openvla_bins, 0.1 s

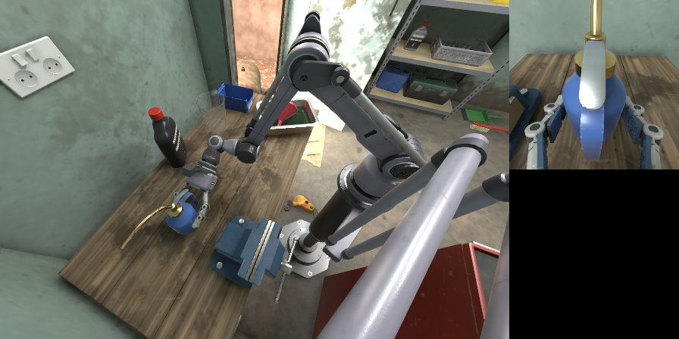R -204 139 528, -37 92 -15, -91 -33 23, 71. Camera 580, 0 -56 -83

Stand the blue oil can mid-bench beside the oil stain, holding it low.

135 114 136 127 127 130 148
